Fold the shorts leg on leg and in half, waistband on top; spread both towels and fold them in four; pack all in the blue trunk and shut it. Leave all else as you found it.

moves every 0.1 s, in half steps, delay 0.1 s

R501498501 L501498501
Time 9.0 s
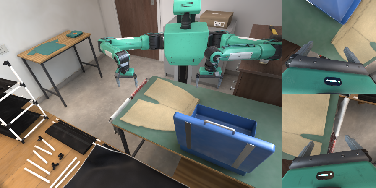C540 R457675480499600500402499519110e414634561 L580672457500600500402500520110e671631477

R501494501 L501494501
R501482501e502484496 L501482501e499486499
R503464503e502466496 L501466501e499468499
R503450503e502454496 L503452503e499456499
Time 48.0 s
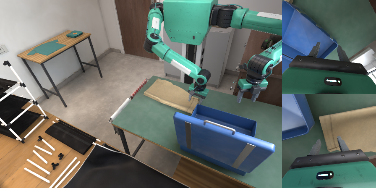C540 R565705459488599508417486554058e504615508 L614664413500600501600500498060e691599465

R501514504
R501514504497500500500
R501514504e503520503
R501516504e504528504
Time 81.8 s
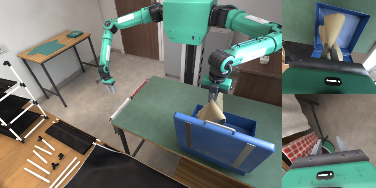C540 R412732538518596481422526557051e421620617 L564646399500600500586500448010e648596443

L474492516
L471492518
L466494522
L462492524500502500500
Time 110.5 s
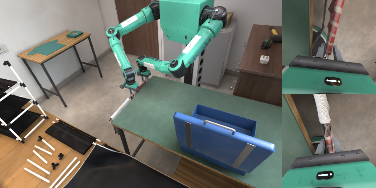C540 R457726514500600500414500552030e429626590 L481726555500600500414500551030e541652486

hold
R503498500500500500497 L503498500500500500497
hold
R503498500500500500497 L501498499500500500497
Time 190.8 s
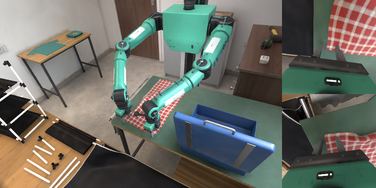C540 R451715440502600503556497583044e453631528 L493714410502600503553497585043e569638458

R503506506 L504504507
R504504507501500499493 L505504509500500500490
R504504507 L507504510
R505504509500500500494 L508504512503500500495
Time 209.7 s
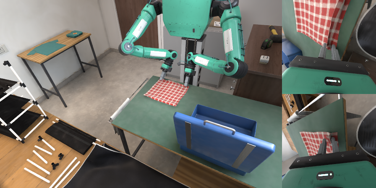C540 R516711538456581461543557570019e458633538 L560710511470582451543558569018e615643457

R503494503 L500492503
R503492503 L501492504
R504492504500500500504 L503492506500500500503
R507490507 L504490507
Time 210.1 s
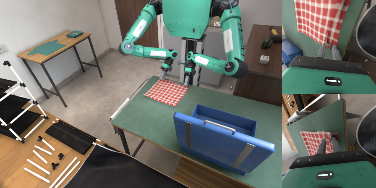C540 R517709538456581461543557570022e458633538 L560709511470582451543558570023e615643457

R507490507 L505488509
R508488506 L505488509
R507488505500500500504 L504488507500500500504
R504488504500498500500 L503488506
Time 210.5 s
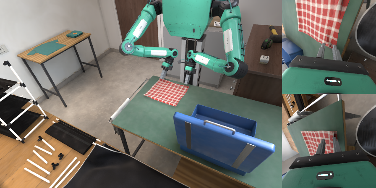C540 R518707539456581461543557570026e458633537 L561707512470582451543557570026e615643457

R500484503506496497500 L501484504506496497500
R499480501516490491500 L499480501516490494500
R496474496520486487503 L496478498523488493503e518474481
R489470491522486485500 L493474498526488493500
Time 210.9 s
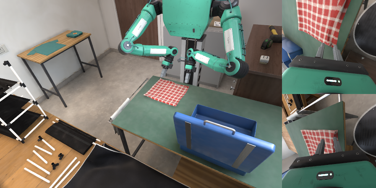C540 R518704539460584464542552575030e456629537 L562703513474585455542552574030e617642456

R484468488523486484500 L492470497527488491500
R482470486523484484500e448414514 L490472498526486490500
R481474482520482487503 L490476501523484493504
R480480481518478490500e458430522 L490482504520480495500
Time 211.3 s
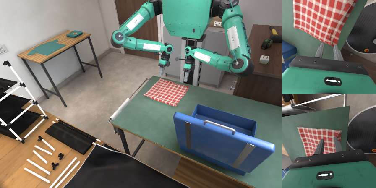C540 R515698537473593475537534586033e445613539 L560698512483594470537534586033e621636452

R476484476515472492500e457444533 L488488508514474498500
R470486467513466494500e455456546 L481490512511466498500
R465488461510464493503e453470559 L472490517510464499500
R460490458509464495500e456474559 L468490521508464500500
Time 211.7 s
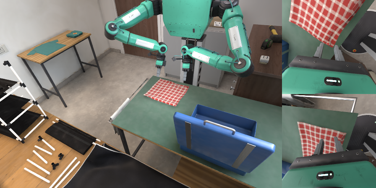C540 R510695531483597482520521596036e436601545 L557695513490597480520522595037e621638453

R457492455509462495500e462472553 L463492525508462500504
R457492453509462495500e471474545 L459494526507464499500
R460492453509462495503e480466529 L458494528507464499500
R461492454509464495500 L456494529508464500500
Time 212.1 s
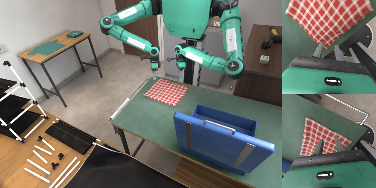C540 R501693521492599485494514599039e429595557 L549693518496599484493516599041e613644458

R467494457509464495500e494472508 L456496529508464500500e458518522
R474494462509462495500e492494512 L458496528508464500500e450500510
R478498466507462496500e497496506 L458498528508464500503e450496510
R481500474504464499500 L459502526506464500500e453496510
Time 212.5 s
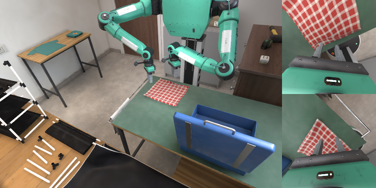C540 R493692512499600491467508594042e427590560 L539692524500600490467509594041e603648463

R487504477503464500503 L461506525503466500500e455500516
R490510477501466501500 L461512525501466501500e462514526
R490516477501466501500 L459518526501466501500
R490520480500464500500 L458524528501466501500
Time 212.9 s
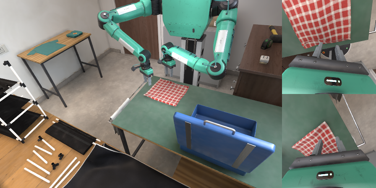C540 R490694506502600494444506582045e428588557 L530694530503600494443507582044e594650468

R490524482501466499500e503526497 L458528528501466501500
R492528485503466500500e501540501 L459532526500466500500
R495528488501468501500e508528490 L461532525500470500500
R498524491500474500500 L465528521500474503500
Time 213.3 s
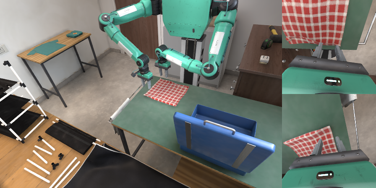C540 R487699502504600496424505565045e429592556 L520700535504600495424506565044e588656477

R500520494500480500500 L472522517500478503500
R503516497500484500500 L482516513501484501500
R501508499499490501500 L490508509501490501500
R501502499
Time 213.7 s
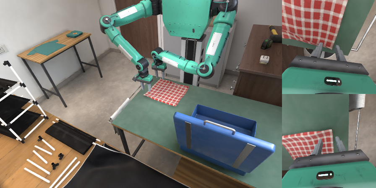C540 R487704501505600497415505552045e430595554 L514705539505600497414506551044e584660484

L501500501
hold
hold
hold
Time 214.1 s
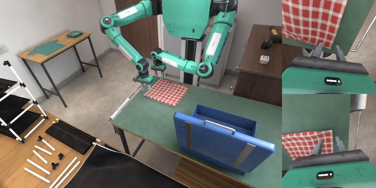C540 R486705500504600497414505550045e430595554 L513706540504600497413505550044e584660485

hold
R504498502
L503498500
hold
R503498500
hold
L503498500500500500504
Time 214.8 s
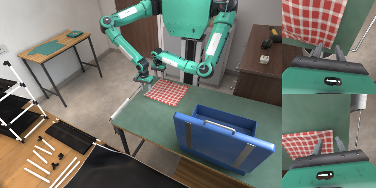C540 R487705500504600497414505550045e430595554 L513706539504600497413505550044e584660484

L507498496
L512496492500500500505
L516496488
L521496484500502503507
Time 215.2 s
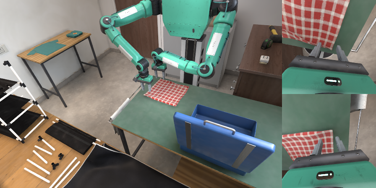C540 R487705500504600497414505550045e430595554 L514706538504600497413505550053e585660484

L525496477
L530494473501502501507
L531494472501500501500e535490471
L531496472503500503507
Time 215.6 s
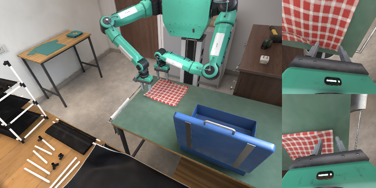C540 R487705500504600497414505550045e430595554 L520705533503600498414504551067e591660479

L531498472
L531498472501502501506
L531498472
L533498470501500501507
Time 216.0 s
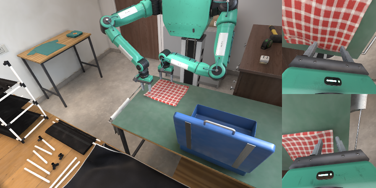C540 R487705500504600497414505550045e430595554 L526705527501600499414502552080e600658474

L533498470501500501500
L535500471501502501506
L537504466e545484475
L540508464500500500505e548484475
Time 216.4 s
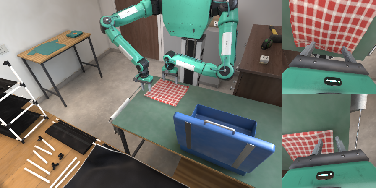C540 R487705500504600497414505550045e430595554 L533705520500600500415500552093e609656469

L536512465e545488481
L531516472e540492488
L522520485e527496494
L514522498
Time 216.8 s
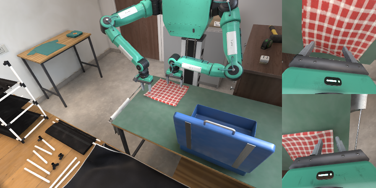C540 R487704500504600497414505550045e430595554 L539708513500600500415500552098e619654465

L510520505
L508514509499500501503
L509508513
L509502516500500500500
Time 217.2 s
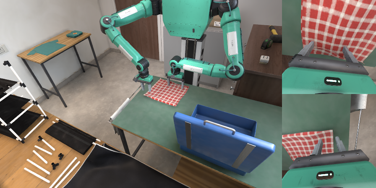C540 R487705500504600497414505550045e430595554 L541712514500600499415500552101e621655466

L512500519
L513500520
L516500523
L516498526
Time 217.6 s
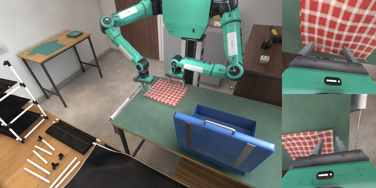C540 R487705500504600497414505550045e430595554 L544712518500600500415500552101e622656468

L517498528
L518498529500500500497
L518500529
L517500528
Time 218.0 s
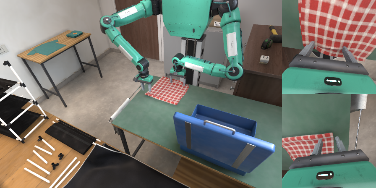C540 R487705500504600497414505550045e430595554 L547712524500600500415500552098e623658470

L513500523e500502503
L510498518
hold
L504500504500500500503
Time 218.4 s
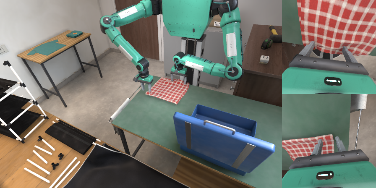C540 R487705500504600497414505550045e430595554 L550712528500600500415500552098e623659471

L501500501500500500503
L501500501500500500503
L501498501500500500497
hold
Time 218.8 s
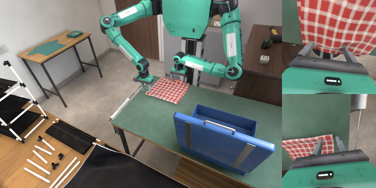C540 R487705500504600497414505550045e430595554 L550712528500600500415500552101e623659471

hold
hold
hold
L501490501
L500480503500498500497
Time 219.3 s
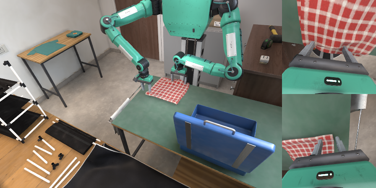C540 R487705500504600497414505550045e430595554 L550712528500600500415500552098e623660471

L497472506
L495468507501498501490
L488474508500500500494
L480484510499500499496
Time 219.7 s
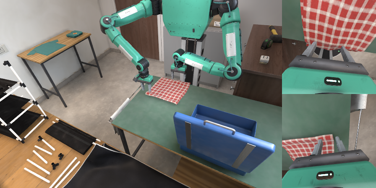C540 R487705500504600497414505550045e430595554 L549706529500600500414500551086e622659471

L470492511
L461494511499498499487
L453492513499498499500e444502510
L448492514499500499492
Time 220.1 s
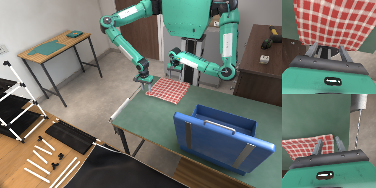C540 R487705500504600497414505550045e430595554 L542705531501600499414501551074e614661473

L445494514499500499500
L444496516499498499493
L444498516499498499500
L445498514499500499493
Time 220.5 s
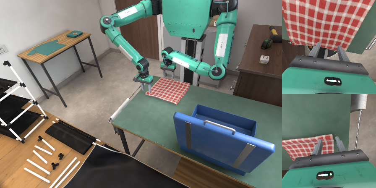C540 R487705500504600497414505550045e430595554 L529704534503600498413503550059e601661477

L448498514499500499500
L452500516499500499496e451494517
L460506515e460494515
L467510511
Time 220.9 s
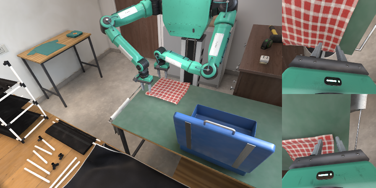C540 R487705500504600497414505550045e430595554 L518704538505600497414505550048e590661482

L477510507
L486508505
L493504504
L500500503499500501497
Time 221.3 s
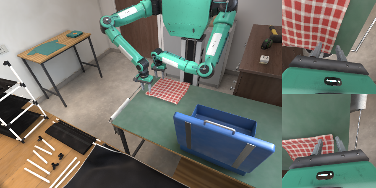C540 R487705500504600497414505550045e430595554 L513706539505600497414505550048e585661485

hold
hold
hold
hold
R510498499501500501505
